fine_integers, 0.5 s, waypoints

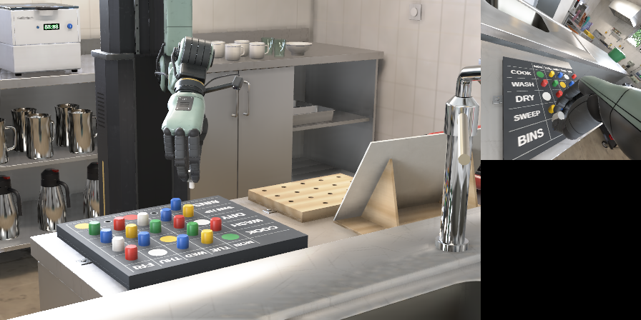R 465 -197 83, 0 1 -100, 71 -71 -1, 12, tips 19 39 148, 31 70 150, 8 71 149, -13 52 67. Camera 1855 -1032 511, -80 55 -24, 57 82 1
46529,-19664,8261,-28952,-11988,-50,1197,1946,3949,14812,3123,7035,14997,841,7076,14945,-1335,5200,6741

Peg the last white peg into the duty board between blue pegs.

44974,-27564,5501,-29063,-11968,8,19,2143,6039,14114,2835,5970,14601,776,6095,14476,-1334,5208,6743
